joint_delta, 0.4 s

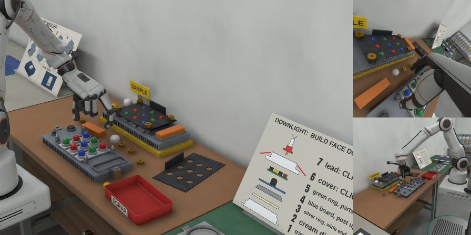R joints -37 23 107 -62 78 104, 545 193 104, 0 0 -100, 39 -92 0, 111, tips 21 0 177, 34 133 179, 9 133 178, -14 57 94, -31 56 84. Torso joints 502. Base. Camera -459 -1275 909, 64 65 -41, 72 -69 1

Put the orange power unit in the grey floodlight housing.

R494551419510563499515t500493499i500507499m500508499r500501500l500500500 B500500500
